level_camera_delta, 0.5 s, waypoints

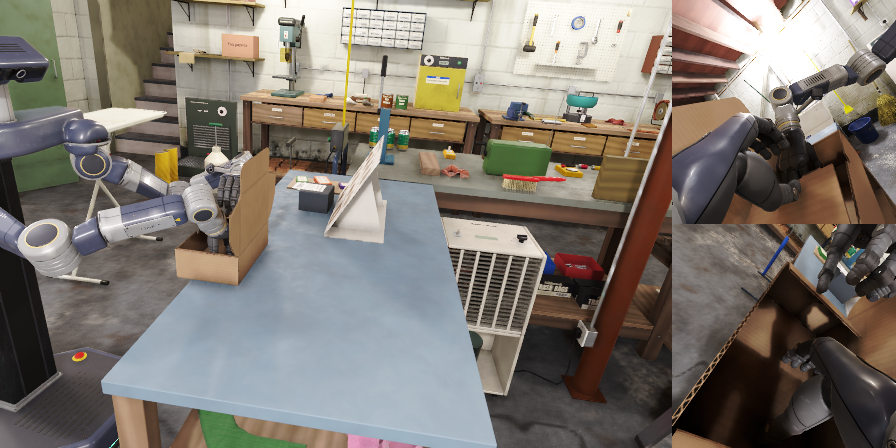R -258 559 1028, 6 100 0, 21 -2 98, 89, tips 15 -6 125, 21 97 126, 4 98 125, -13 100 121, -28 99 105. L -275 443 1128, 0 70 -71, -1 71 70, 43, tips 14 -20 124, 21 -77 125, 4 -77 125, -12 -78 122, -27 -80 109. Base. Camera 575, 3 38 92, 100 -7 0

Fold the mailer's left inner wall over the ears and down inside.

R500512498499500501498t500503500i500501500m500500501r500500500l499500500 L502474577502492500504t501505501i500500500m500501500r500500500l500500500 B500500500
